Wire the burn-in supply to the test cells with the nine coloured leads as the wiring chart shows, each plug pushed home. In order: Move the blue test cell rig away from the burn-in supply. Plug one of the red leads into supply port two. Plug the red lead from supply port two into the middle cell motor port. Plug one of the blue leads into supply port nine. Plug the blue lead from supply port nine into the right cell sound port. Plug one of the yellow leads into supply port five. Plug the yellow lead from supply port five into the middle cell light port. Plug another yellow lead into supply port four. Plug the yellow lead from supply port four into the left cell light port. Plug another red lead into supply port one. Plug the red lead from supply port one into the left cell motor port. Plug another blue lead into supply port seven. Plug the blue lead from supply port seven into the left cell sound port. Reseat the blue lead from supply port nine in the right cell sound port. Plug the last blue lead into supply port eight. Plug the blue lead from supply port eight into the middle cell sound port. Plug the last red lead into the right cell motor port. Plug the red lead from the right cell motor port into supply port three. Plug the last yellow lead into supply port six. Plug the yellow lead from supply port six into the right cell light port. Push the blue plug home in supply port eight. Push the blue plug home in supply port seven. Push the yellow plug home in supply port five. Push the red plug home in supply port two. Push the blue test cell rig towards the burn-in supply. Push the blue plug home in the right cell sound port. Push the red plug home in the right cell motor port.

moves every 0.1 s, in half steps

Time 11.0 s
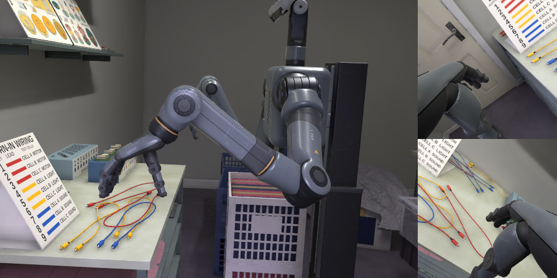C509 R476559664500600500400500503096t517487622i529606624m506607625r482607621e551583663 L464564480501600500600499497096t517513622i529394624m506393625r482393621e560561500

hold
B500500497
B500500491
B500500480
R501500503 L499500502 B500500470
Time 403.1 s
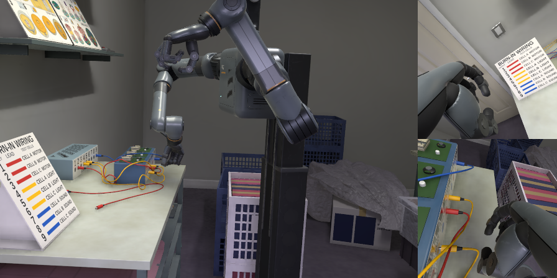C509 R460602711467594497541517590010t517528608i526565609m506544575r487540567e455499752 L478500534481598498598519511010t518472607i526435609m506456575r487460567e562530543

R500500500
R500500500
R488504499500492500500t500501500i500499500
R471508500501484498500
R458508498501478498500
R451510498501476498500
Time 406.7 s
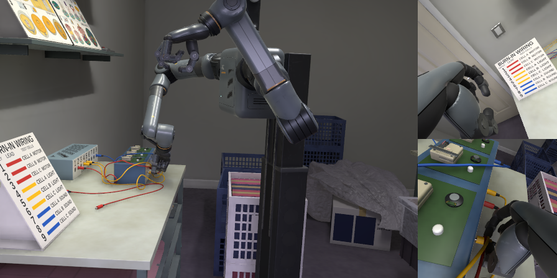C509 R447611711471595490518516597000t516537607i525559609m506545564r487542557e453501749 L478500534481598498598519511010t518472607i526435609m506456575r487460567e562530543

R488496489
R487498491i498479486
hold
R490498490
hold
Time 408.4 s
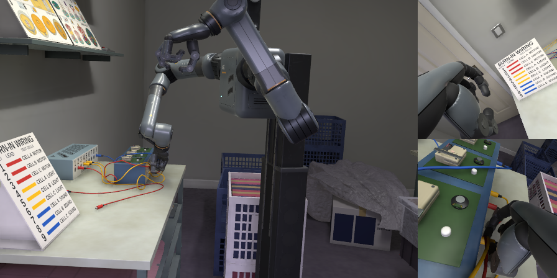C509 R445610710471595490519516597000t512539607i525560611m506545564r486543556e453501749 L479499535481598498598519511010t518472607i526435609m506456575r487460567e562530543

R481502489t509518489i498476484
R481506492
hold
hold
R482500490
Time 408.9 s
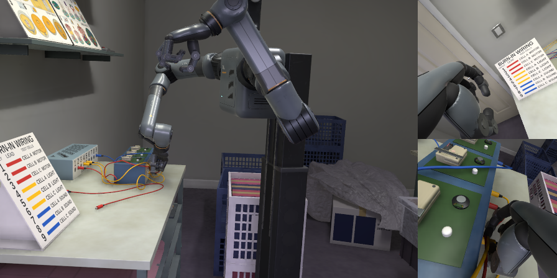C509 R445611710471595490519516597000t512539607i525559610m506545564r486543556e453501748 L479499534481598498598519511010t518472607i526435609m506456575r487460567e562530543

R483498489
R491500492
R499500494t509517489i498477485
R499500497t508512493i499482489m500499502r500499503 L495502497
Rt505502498i499493495m500500506r500499505
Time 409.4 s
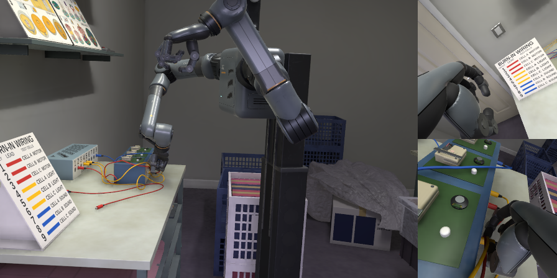C509 R445610711471595490518516597000t513539607i525559610m506545564r486542556e453501749 L478500534481598498598519511010t518472607i526435609m506456575r487460567e562530543

Rt504494500i500501498m500499510r500498509
Rt504493500i500502498m500500509r500499508
Rt503494501
R497498498t502494501i500501499
R501484498t500495500i500504499m500500501r500500501
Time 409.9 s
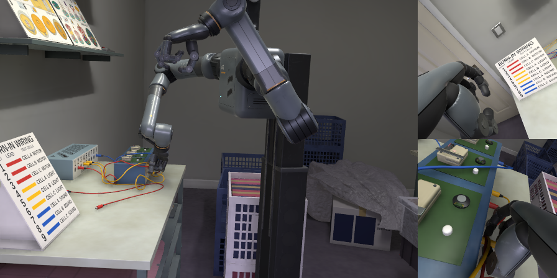C509 R445610710471595490517516597006t518531608i525563609m506544574r487541566e453501749 L478500534481598498598519511010t518472607i526435609m506456575r487460567e562530543

R508470498 L500500500
R530466501i500503500
R552472502
R558478501i500500501
R550484501i500499500
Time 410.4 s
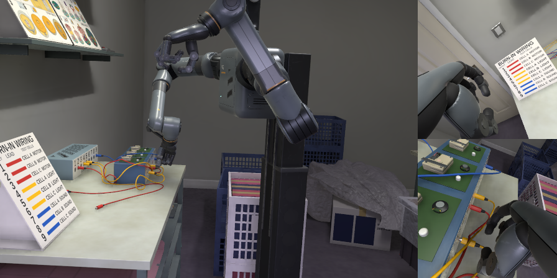C509 R454603710471595489517516597012t517527607i526566609m506544575r487541567e455497752 L478500534481598498598519511010t518472607i526435609m506456575r487460567e562530543

R530492501i500499500
Ri500499500
hold
R498500499
L502500501
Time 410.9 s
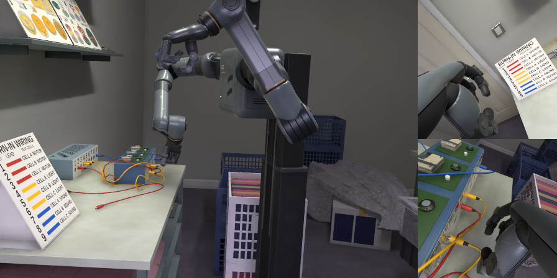C509 R458602710471595490517516597011t517527607i526565609m506544575r487541567e455497752 L478500534481598498598519511010t518472607i526435609m506456575r487460567e562530543

hold
R491502499t500501500i500499500 L503500499
R475508497t500503499i500497499m500500498r500500498e495496494
R464512500t500501500i500499500m500499500r500499500e494496491
R460514499t500503499i500497499m500500498r500500499
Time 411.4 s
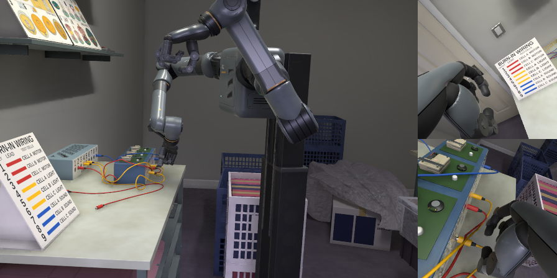C509 R453603710471595490517516597008t517529607i525563608m506544574r487541566e454497751 L478500534481598498598519511010t518472607i526435609m506456575r487460567e562530544

R464516500t500500501i500501501m500500501r500500501
R474518499
R486520500t500499501
R496518499
R497518501
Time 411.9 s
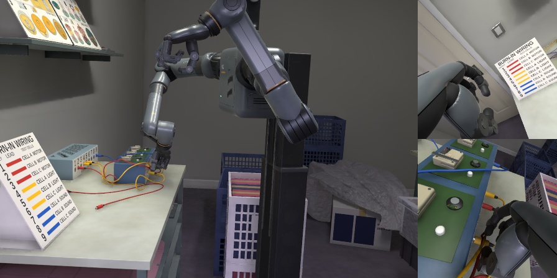C509 R447608710471595490517516597009t517529608i526564609m506544575r487541567e453500749 L478500534481598498598519511010t518472607i526435609m506456575r487460567e562530544

R497518501
R500514500
L499500502
hold
Rt500503500i500497500 L500500500
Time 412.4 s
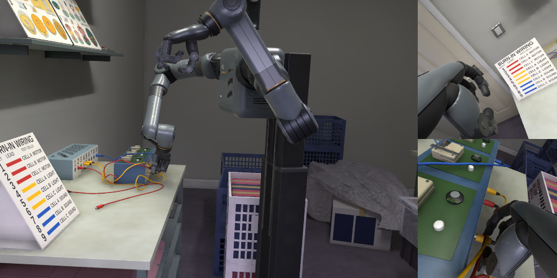C509 R447611710471595490517516597009t517529608i526564609m506544575r487541567e453501748 L478500534481598498598519511010t518472607i526435609m506456575r487460567e562530544

Rt500505500i500495500
hold
R498500499i500494500
Rt500502500i500500499
Rt500499499i500497498
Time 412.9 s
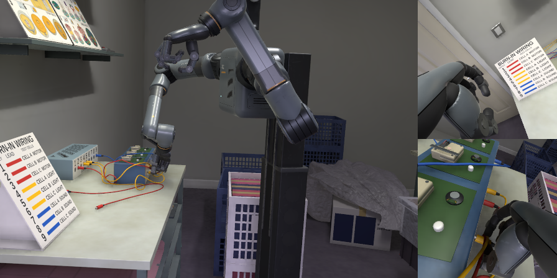C509 R447611710471595490518516597003t517533608i525562610m506544575r487541567e453501748 L478500534481598498598519511010t518472607i526435609m506456575r487460567e562530544

Rt501507496i499490494m500500498r500500498
Rt502514493i499483491m500500497r500500497
Rt503519490i498479487
R498500499m500500497r500500497
Rt503517491m500500497r500500497 L499500497
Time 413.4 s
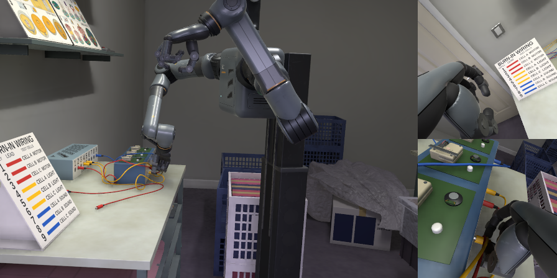C509 R447611710471595490518516597000t516536607i525558608m506544571r487541563e453501748 L478500534481598498598519511010t518472607i526435609m506456575r487460567e562530544

Rt504518490i498481488m500500497
Rt504519489m500500497r500500497
Ri498481488m500500497
Rt505520488m500500497r500500497
Rm500500497r500501497
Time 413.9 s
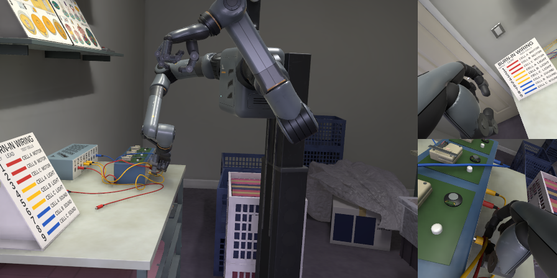C509 R447611711471595490518516597000t516536608i525557608m506544566r487541559e453501749 L478500534481598498598519511010t518472607i526435609m506456575r487460567e562530544

Rm500500497
Ri499480488
Rm500501498r500501499
R496500492
R492498490t505520487
R490498490r500501500
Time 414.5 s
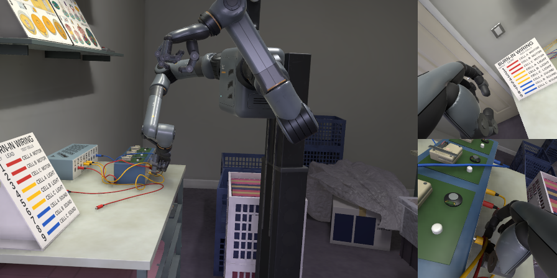C509 R447611710471595490518516597000t516536608i525557608m506545563r486542556e453501748 L478500534481598498598519511010t518472607i526435609m506456575r487460567e562530544

R485498490t505520487i498479487
R483500489
hold
hold
hold
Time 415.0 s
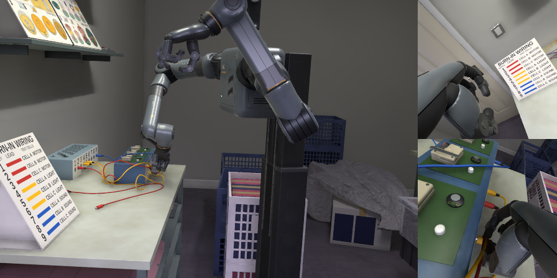C509 R447610710471595490519516597000t514537607i525558610m506545563r486543557e453501748 L479500535481598498598519511010t518472607i526435609m506456575r487460567e562530544

Ri498478485
Rt507519488
Ri498477485
hold
hold
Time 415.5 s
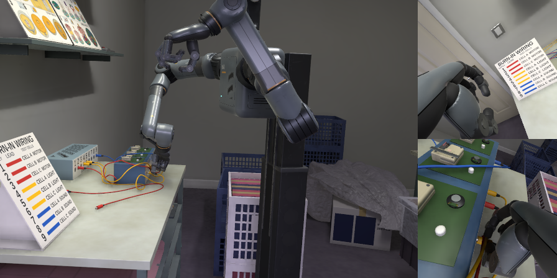C509 R446610710471595490519516597000t514538607i525558610m506545563r486543557e453501748 L479500535481598498598519511010t518472607i526435609m506456575r487460567e562530544

R491500489
R490498490
R484498491
R476498489
R473500486t507519488
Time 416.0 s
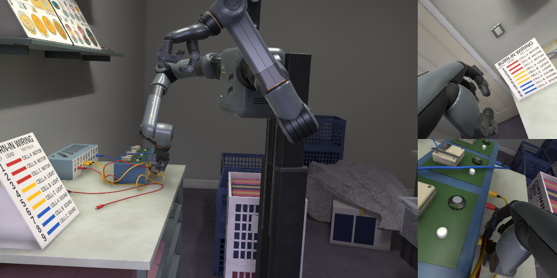C509 R446610711471595490519516597000t513538607i525558610m506545563r486543557e453501749 L479500534481598498598519511010t518472607i526435609m506456575r487460567e562530544

Ri498477484
R480498486
R481494485
hold
hold
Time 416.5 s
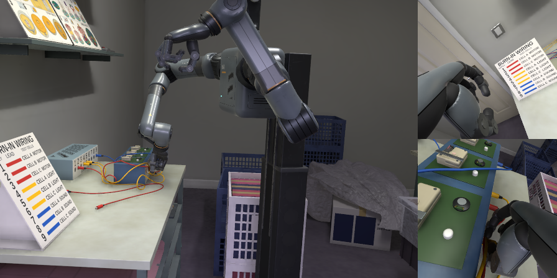C509 R444610711471595490519516597000t512539607i525559610m506545563r486543557e453500749 L479500535481598498598519511010t518472607i526435609m506456575r487460567e562530544

R485500487i498476484
R485506490
R484508491
R485506490
R486502488
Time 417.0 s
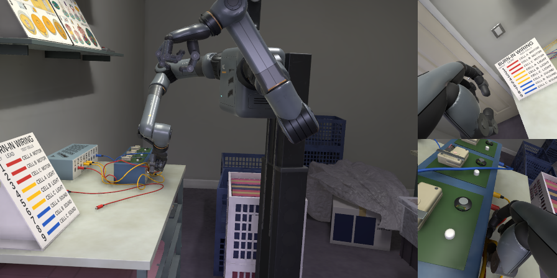C509 R444610711471595490519516597000t512539607i525558610m506545563r486543557e453501749 L479500534481598498598519511010t518472607i526435609m506456575r487460567e562530544

R487498487
R495498489
R505500493i498478485 L495502497
R509502494t508516490i498479486m500500501r500499501
Rt506507495i499489493m500499505r500498504
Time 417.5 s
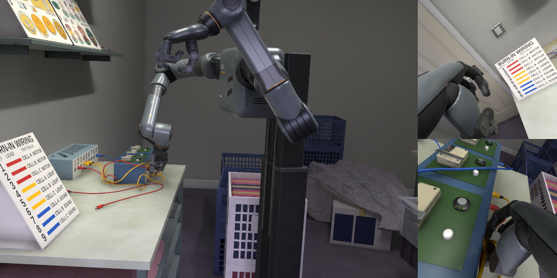C509 R445610711471595490518516597000t514538608i525558610m506545563r486543557e453501749 L478500534481598498598519511010t518472607i526435609m506456575r487460567e562530544

Rt504497499i500499497m500498508r500498507
R496498495t503494500i500503499m500500507r500500507
Rt503494500i500503499m500500506r500500506
Rt502495500i500502499m500500505r500499504
Rt501498500
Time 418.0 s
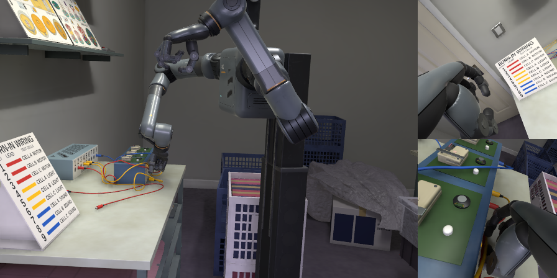C509 R445610710471595489517516597005t518532607i525562609m506544573r487541566e453501749 L478500534481598498598519511010t518472607i526435609m506456575r487460567e562530544

Rm500500502
R502490501t499497500i500504499
R504474501i500505500
R522468500
R546470500i500501501
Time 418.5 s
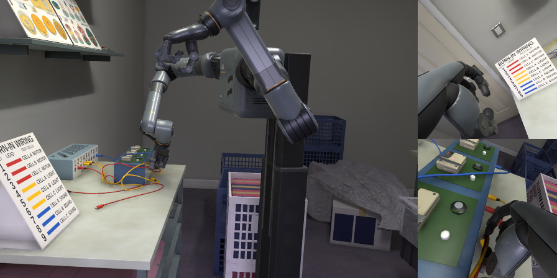C509 R447606710471595489517516597010t517528607i526566608m506544575r487540567e454498750 L478500534481598498598519511010t518472607i526435609m506456575r487460567e562530544

R558476501
R555482501i500499500
R539488500i500499500
hold
hold
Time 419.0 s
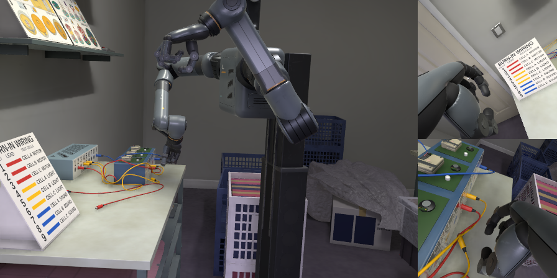C509 R458601710471595489517516597011t517528607i526565609m506544575r487540567e455497752 L478500534481598498598519511010t518472607i526435609m506456575r487460567e562530544

L500500500
hold
hold
hold
R498506499502506501500
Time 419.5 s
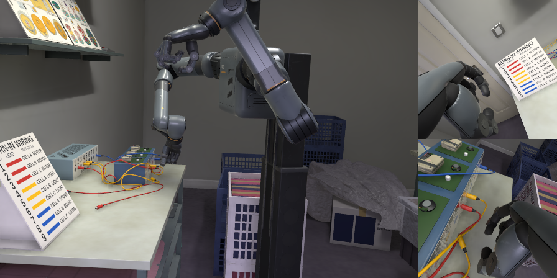C509 R458601710471595490518516597010t517528607i526565609m506544575r487540567e455497752 L478500534481598498598519511010t518472607i526435609m506456575r487460567e562530544

R497512498503514502500
R495520497505522503500
R492524497505528503500e488524475
R492526497507530505500e488526475
R491524496507530505500
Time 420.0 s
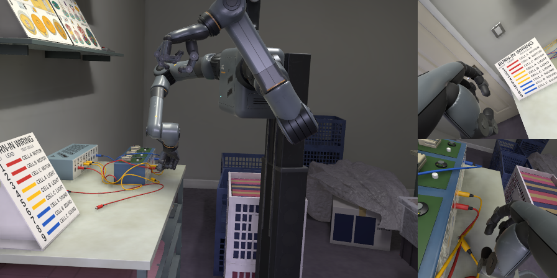C509 R456608710467594503540511591010t517528607i526565609m506544575r487540567e453503747 L478500534481598498598519511010t518472607i526435609m506456575r487460567e562530543

R492524497507528505500
R492524497507526505500
R494518498505522503500
R496512499503516502500
R498506499
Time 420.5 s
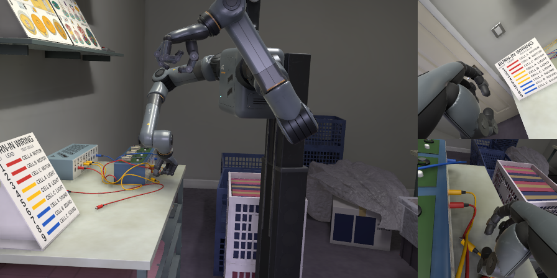C509 R454612710466593515557508582010t517528607i526565609m506544575r487540567e452510743 L478500534481598498598519511010t518472607i526435609m506456575r487460567e562530543

R500502500
hold
hold
R487510505499500497500
R474520509
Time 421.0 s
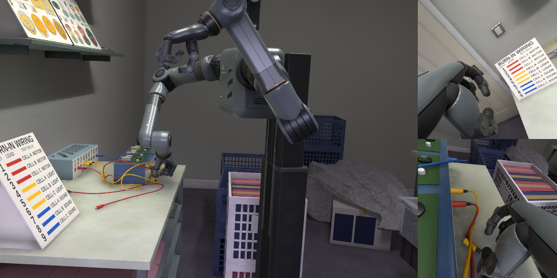C509 R452614711466593514557508582010t517528607i526565609m506544575r487540567e452511743 L478500534481598498598519511010t518472607i526435609m506456575r487460567e562530543

R473524508499502497500
R478522504
R486518503
R493516500
R497510501
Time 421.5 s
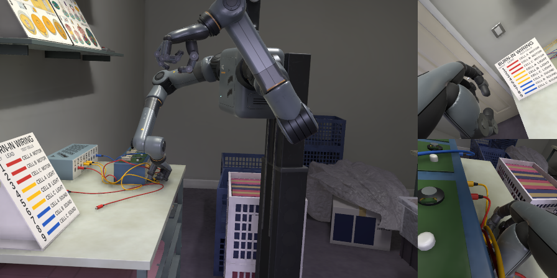C509 R448619711467593515558507581010t517528607i526565609m506544575r487540567e452513741 L478500534481598498598519511010t518472607i526435609m506456575r487460567e562530543

hold
Rt500499501
Rt500501501i500498501
Rt500504501i500496501
hold
Ri500495500
Ri500495500
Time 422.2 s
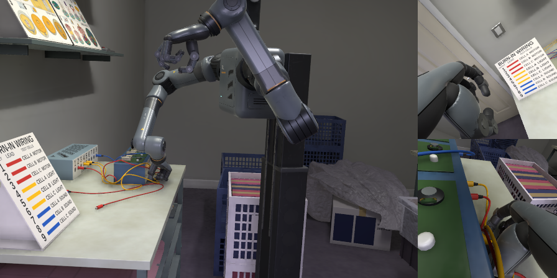C509 R448619711467593515558508581005t518531607i525561609m506544575r487540567e452513741 L478500534481598498598519511010t518472607i526435609m506456575r487460567e562530543

Ri500495500
Rt500498500i500499499
Rt500502499i500497498m500500498r500500498
Rt500503499i500496498m500500497r500500497
hold
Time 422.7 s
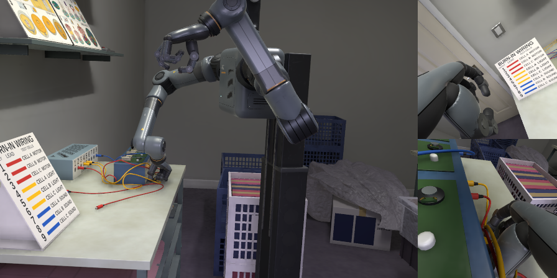C509 R448619711467593514558508581002t518532606i525557608m506544574r487540565e452513741 L478500534481598498598519511010t518472607i526435609m506456575r487460567e562530543

Rm500500497r500500497
Rm500500497r500500497
Rt500503500i500497499m500500497
Rm500500497r500500497
Rm500500497
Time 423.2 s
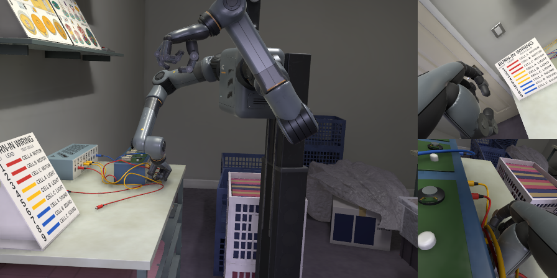C509 R448619711467593514558508581001t518533606i525556608m506544569r487540561e452513741 L478500534481598498598519511010t518472607i526435609m506456575r487460567e562530543

Rt500504500i500496499m500500497r500501498
Rt501508498i500493497
Rt501512496i499489494m500501498r500501499
R508500498t501513495i499488493m500501498r500501498
R516498494t502512495m500501498
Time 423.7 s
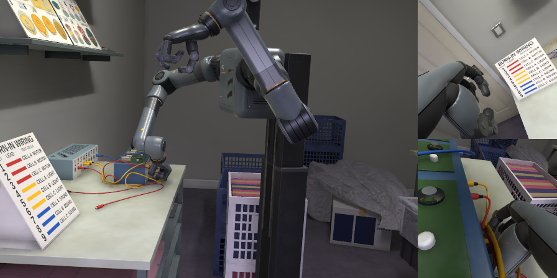C509 R448619711467593514558508581000t516535606i525555608m506545565r487541559e452513741 L478500534481598498598519511010t518472607i526435609m506456575r487460567e562530543

R522496493500498500500t503511496i499489494r500501498
R522494493500494500500t503507498i500493496m500500498
R523492494500486500500t503504498i500495497r500501499
R528490495500476500500m500500499
R530486499500470500500
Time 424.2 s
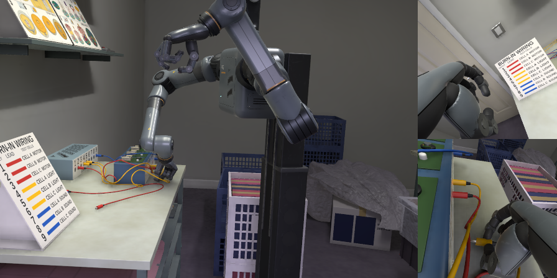C509 R455617709466593510549508587000t516534607i525555609m506545563r486543556e452513741 L478500534481598498598519511010t518472607i526435609m506456575r487460567e562530543

R528482505500470500500t502505498
R523484506500474500500
R515488503500482500500
R509492501502490501500
hold
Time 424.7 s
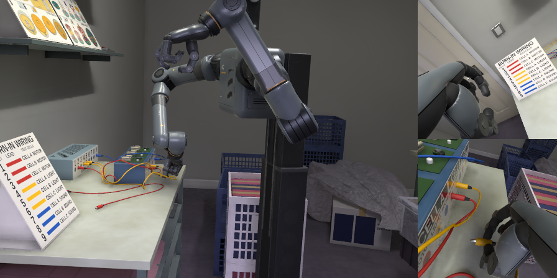C509 R460613710464593503530508595000t516534607i525555609m506545563r486543556e451510741 L478500534481598498598519511010t518472607i526435609m506456575r487460567e562530543

R502500501501500498500
hold
R500500500500500500500
hold
R502498501
R501480498497498498500
